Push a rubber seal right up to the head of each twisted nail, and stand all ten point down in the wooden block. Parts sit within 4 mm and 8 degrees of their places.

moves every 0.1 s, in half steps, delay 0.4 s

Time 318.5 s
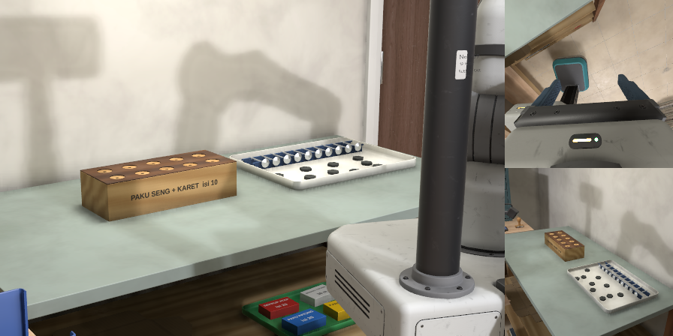C515 R628562632500600501597500524110e593461556

hold
B503500504
B511500514
B521501530
B530501547
R496502502 B538501561
R497500501 B543503574
B546504582
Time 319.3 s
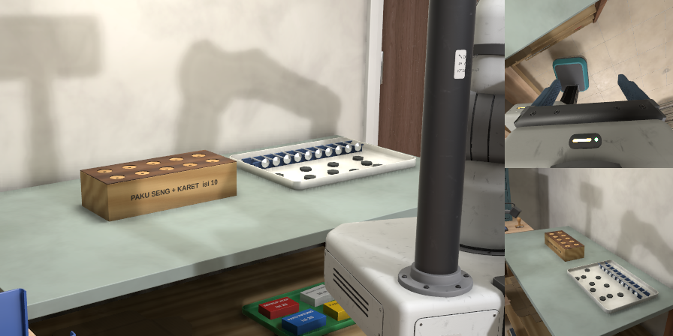C515 R624562637500600501596500527110e591461561

B545504585
B541505581
B536507568
B527508549
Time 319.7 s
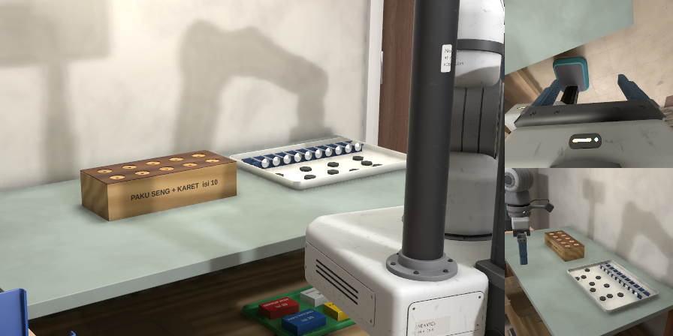C515 R601562658500600501592500539110e579461578

B515509529
R507498496
R508498497
R503498498
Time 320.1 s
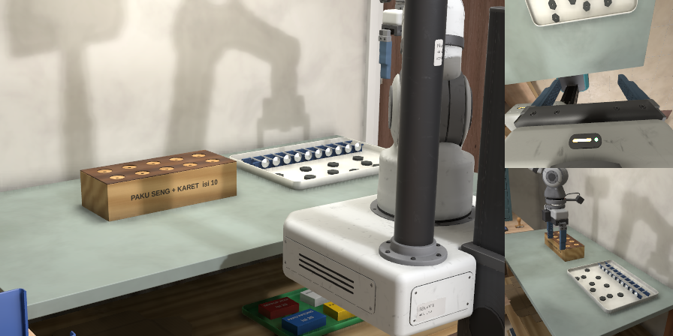C515 R571562676500600500582500557110e566461592

hold
hold
hold
hold
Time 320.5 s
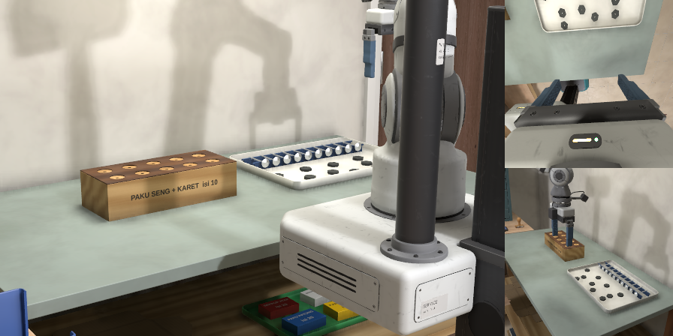C515 R570562676500600501582500558110e565461593

hold
hold
B500500500 E496500
E476500
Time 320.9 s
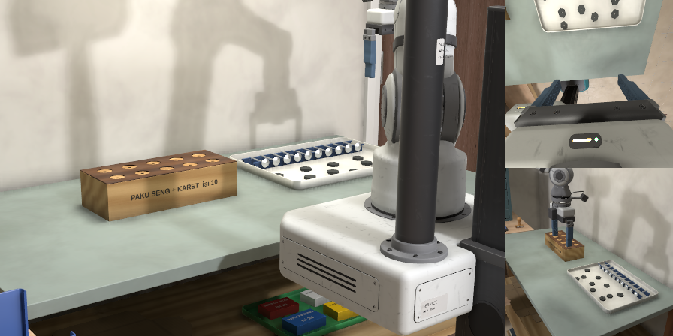C515 R570562677500600501582500558110e565461593

E445500
E412500
E391500
E389500
E406500
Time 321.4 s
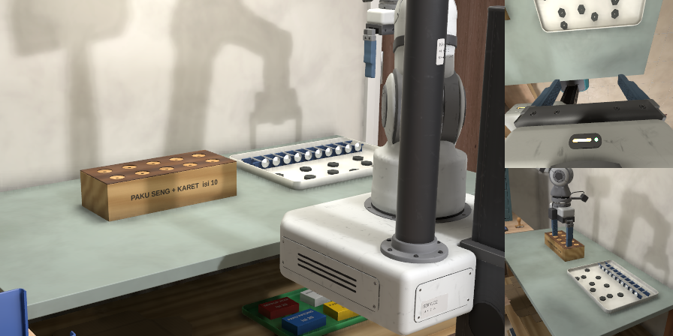C515 R570562677500600501582500558110e565461593

E439500
hold
hold
hold
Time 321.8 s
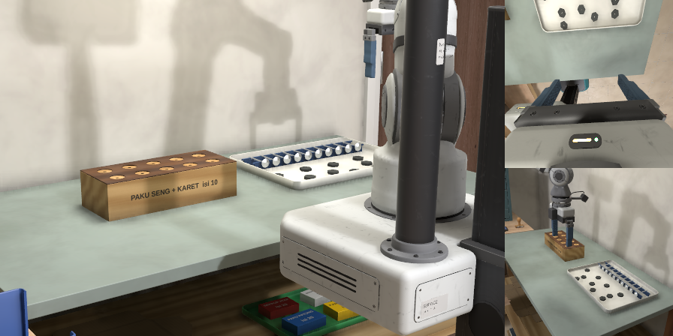C515 R570562677500600501582500558110e565461593

hold
hold
hold
R488508505500498500460
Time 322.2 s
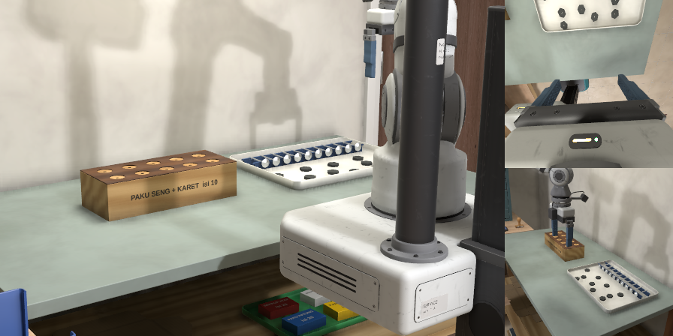C515 R570562677500600501582500558110e565461593

R472520514500496500460
R450538527500492500460
R432550534500488500460
R420558538500486500460
R418562537500486500460
R422568538500486500460
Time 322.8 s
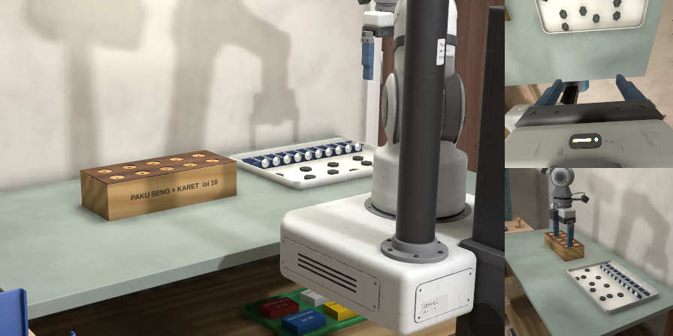C515 R566565679500600501581500559094e563463598

R427574535500486500500
R436582531500488502500
R444588527500492502500
R457592522502496500500
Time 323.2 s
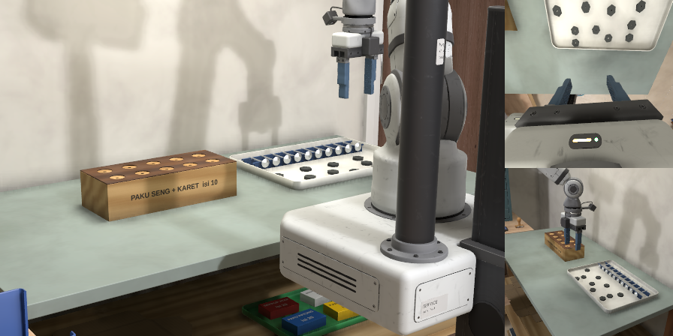C515 R549578687500600500574500567058e557469612

R469592515
R484572506
R495546503
R500522500
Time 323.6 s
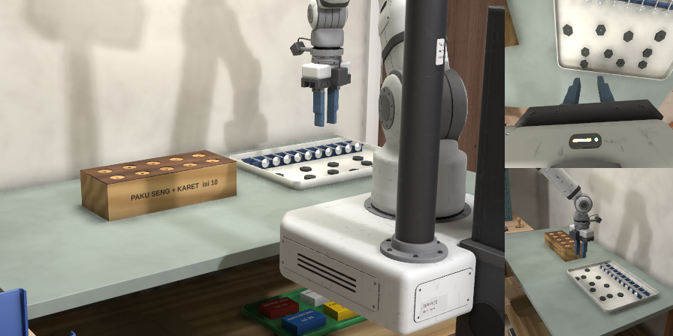C515 R536597693500600499569500573032e550478626

hold
hold
hold
hold
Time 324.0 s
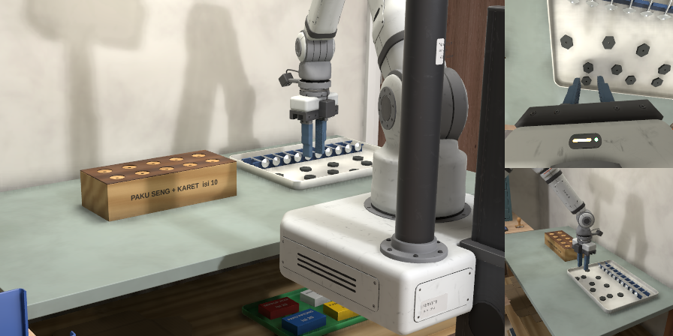C515 R533610695500600500569500573032e547484633

R498512501
R495528505
R492540508
R490544508
R495536503
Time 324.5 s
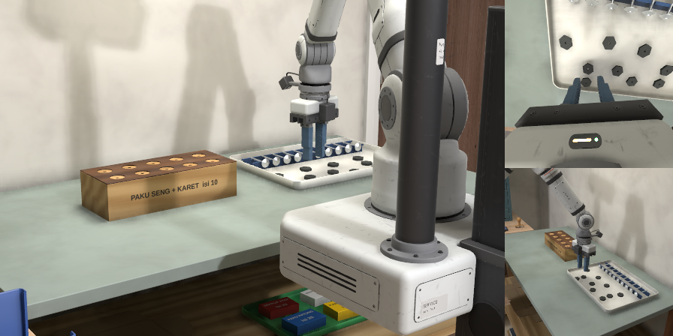C515 R533611695500600500569500573032e547485633

R498526500
R500514500
hold
hold
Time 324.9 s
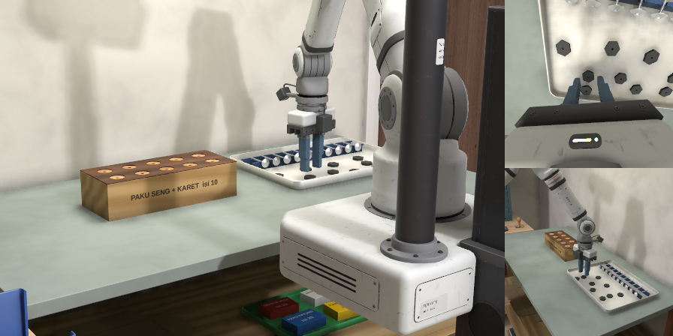C515 R531620696500600500569500573032e545490638

R502498500500500500485
hold
hold
hold
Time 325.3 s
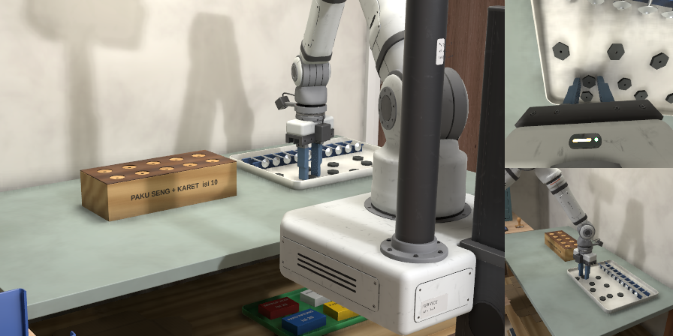C515 R531622696500600500569500573032e545491639

hold
hold
R500484498
R499466498
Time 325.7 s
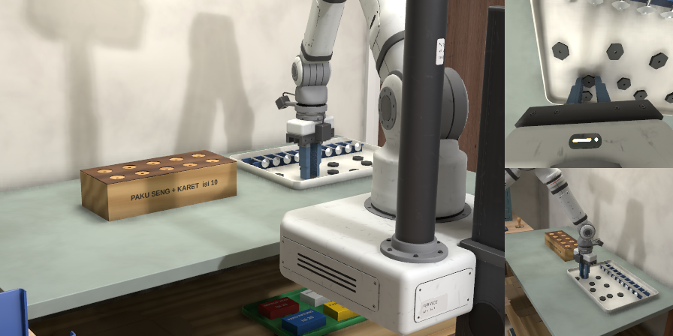C515 R531622696500600500569500573022e545491639

R495438497500502500500
R487418495500504500500
R467412483500504500500
R445422474498504500500
R424448464498504500500
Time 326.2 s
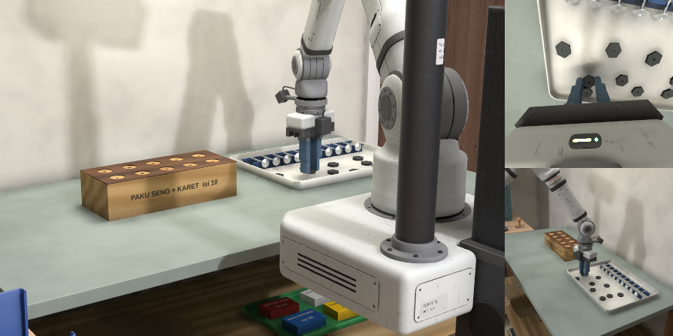C515 R530615696500600500569500572022e545487635

R411472459500506500500
R406488456500506502500
R404496455500504502500
R405500458500504500500
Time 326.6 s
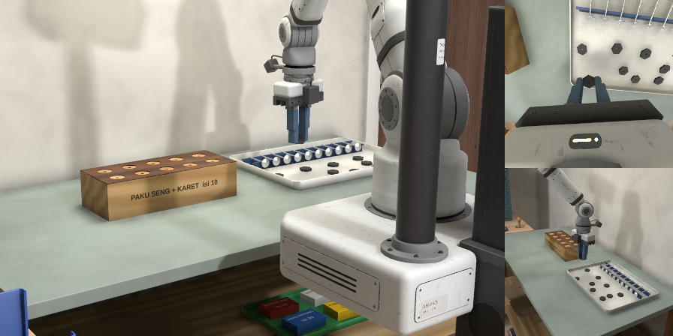C515 R519599691501600500571500570022e542479625

R405502458500506500500
R404500455
R404498455500504502500
R404500455500506502500
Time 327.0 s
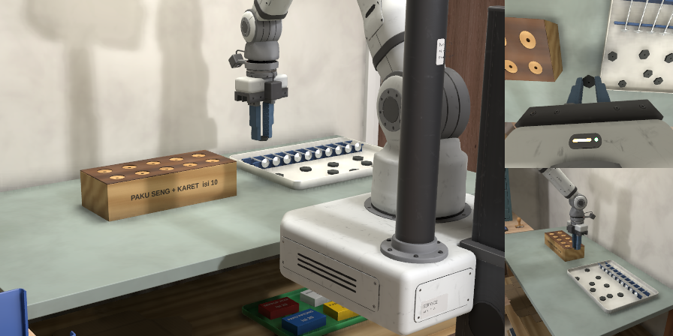C515 R499597682501600500574499567022e533478620

R406500456500506500500
R405500458500504500500
R404500457500504502500
R406500456500506502500
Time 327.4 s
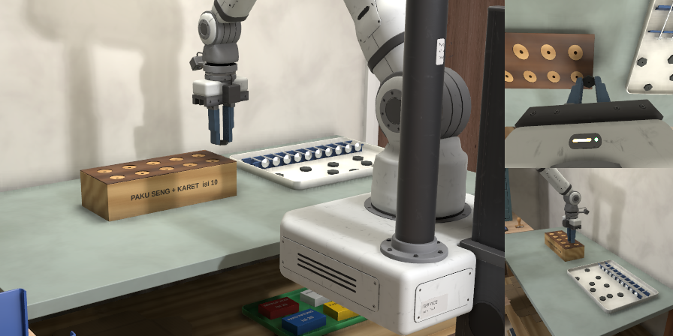C515 R478597672500600500577500564022e523480615

R406498456
R404500455500504500500
R404500457500506500500
R407500458
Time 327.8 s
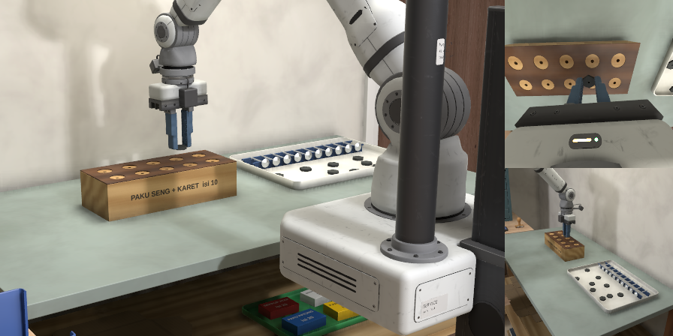C515 R457597662500600500579500561022e513484612

R415500460500504502500
R436502469
R459504482
R484502492
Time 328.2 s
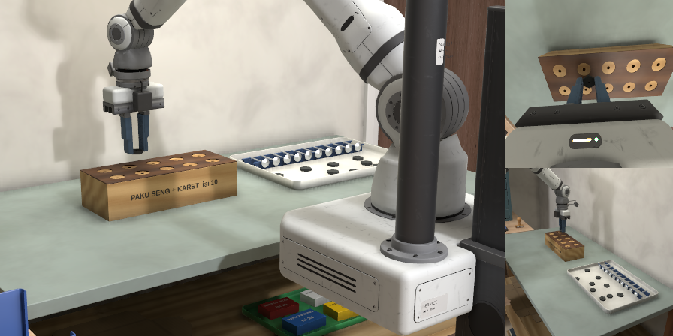C515 R436597653501600500581499559022e502490608

hold
hold
hold
R500512502
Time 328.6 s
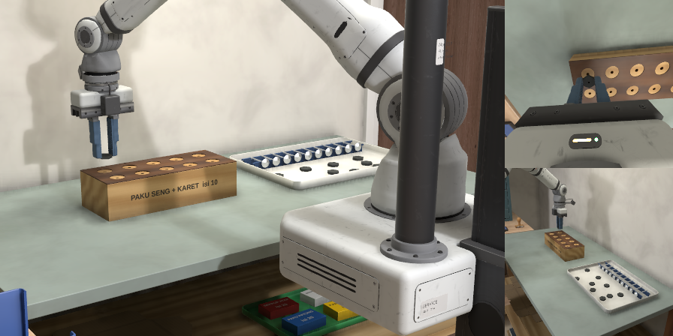C515 R426598648500600500582500558022e496494606

R499522504
R499526504
R500524502
R500518500
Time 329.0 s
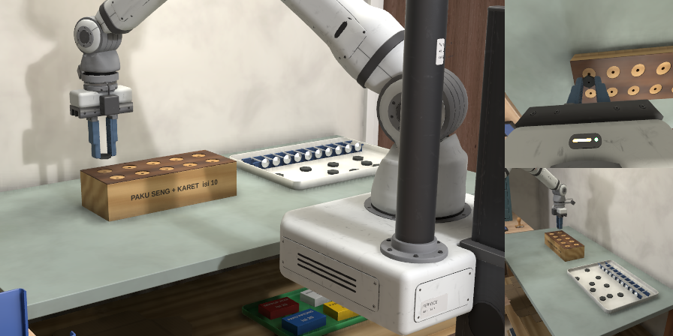C515 R426599648500600500582500558022e496495606

R500514500
R500508500
R500504500500502500510
R500502500500502500509
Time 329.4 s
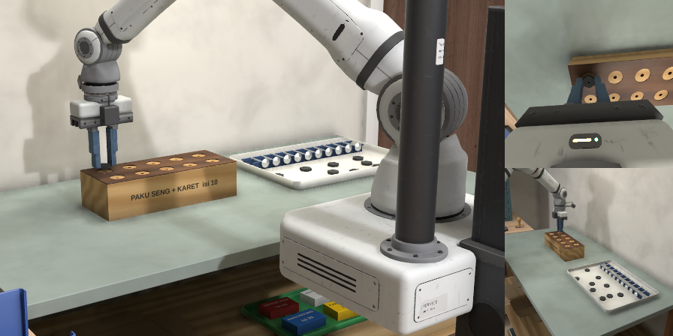C515 R426604649500600500582500558022e495497608

hold
hold
hold
hold
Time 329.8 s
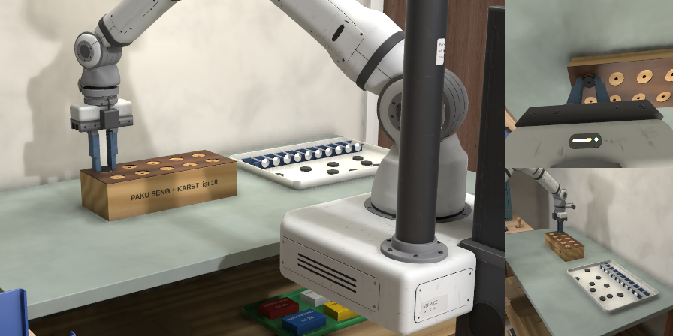C515 R426605649500600500582500557025e494498608

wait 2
R502484500
R507468504500502500500
R532462518500506500500
R559466535500510500500
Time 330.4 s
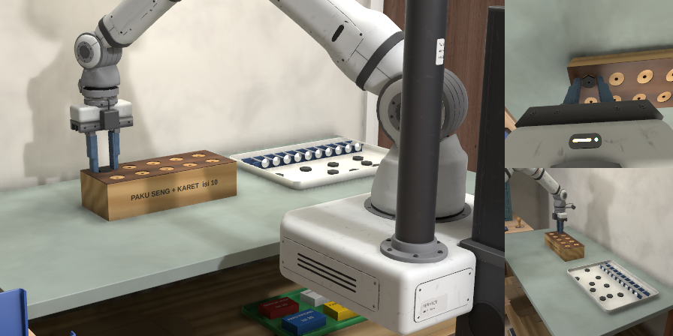C515 R426605649500600500582500557031e494498608

R580480549500510500500
R591494556500510500500
R593500556500510500500
R593498556500510498500
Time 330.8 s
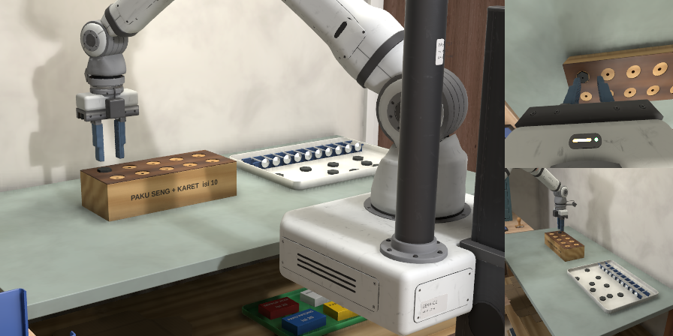C515 R433598653500600500585500553031e500492608

R593498556500510498500
R593500556500510500500
R593500556500512500500
R593500556500512498500
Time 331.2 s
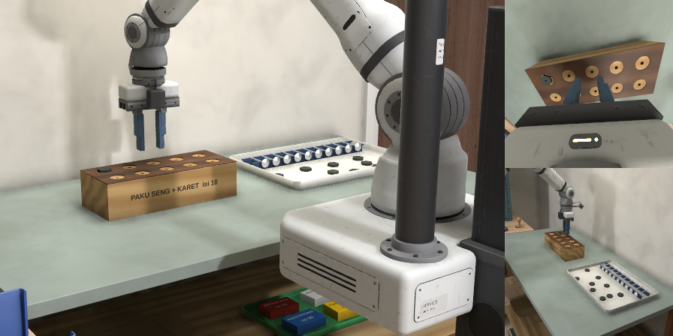C515 R453597665500600500588500547031e510487613

R593500556500510498500
R593500558500510500500
R593500556500510500500
R593500556500510500500
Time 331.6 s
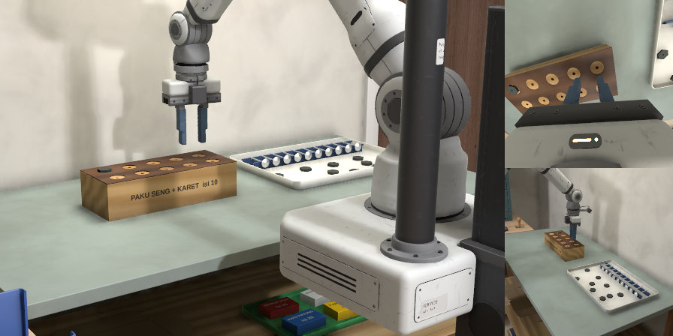C515 R473597678500600500592500540031e520484619

R593498556500510498500
R593500556500512498500
R593502556500512500500
R593504556500510500500
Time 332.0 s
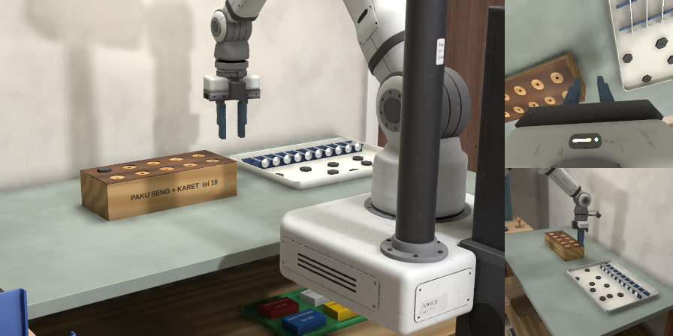C515 R493597690499600500595501533031e530483625

R589514555500510498500
R584530552500510498500
R569554544
R550570531
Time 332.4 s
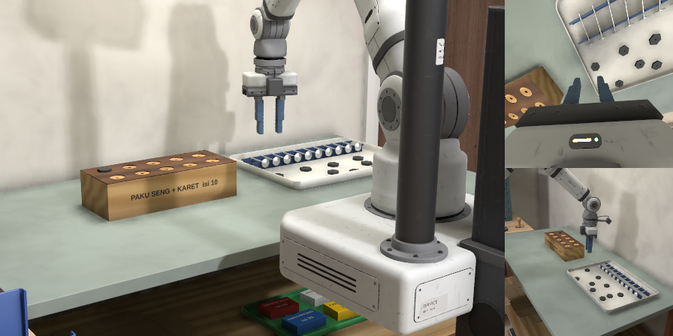C515 R514598702499600499597501525031e540485631

R527564517
R509544506
R502520500
R500506498
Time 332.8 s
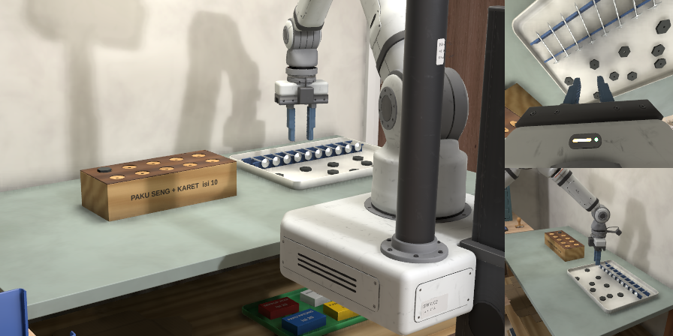C515 R529608712500600499598500520031e545493641

hold
hold
R500508502
R499518504500502500500
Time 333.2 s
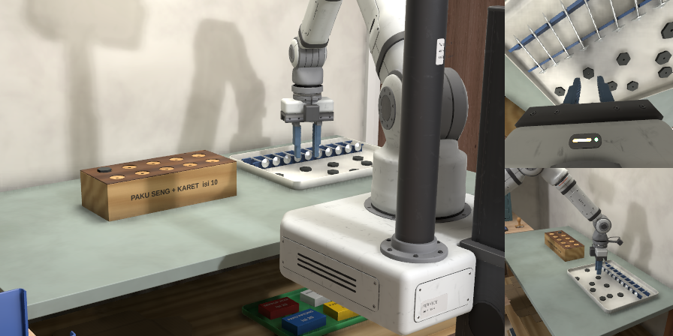C515 R530615713500600500598500520031e546496643

R499526506
R499526506
R500524502
R500518500
R500510498
